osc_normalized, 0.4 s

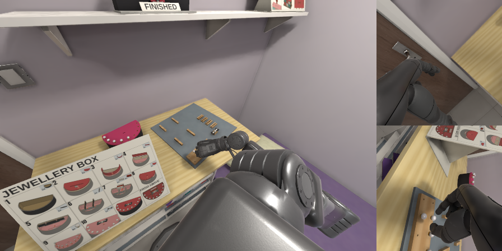R 254 -390 66, 47 -25 -84, 47 88 0, 10, tips 15 29 124, 15 64 126, 6 44 74, -10 40 66, -21 39 60. L 656 377 281, -1 0 -100, -89 45 1, 96, tips 15 13 123, 23 -104 125, 6 -106 126, -10 -40 66, -21 -39 59. Base. Head -47 43. Camera 59 -61 630, 48 -54 -70, -73 -68 2

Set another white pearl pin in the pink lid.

[0.017, 0.001, 0.023, 0.183, 0.260, -0.333, 0.81, 0.000, 0.000, 0.000, 0.000, 0.000, 0.000, 0.000, 0.000, 0.000, 0.000, 0.000, 0.000, 0.000, 0.000, 0.000, 0.002, 0.000, -0.001, 0.000, 0.000, 0.000, -1.00, 0.000, 0.000, 0.000, 0.000, 0.000, 0.000, 0.000, 0.000, 0.000, 0.000, 0.000, 0.000, 0.000, 0.000, 0.000, 0.000, 0.000, 0.000, 0.000, 0.000]
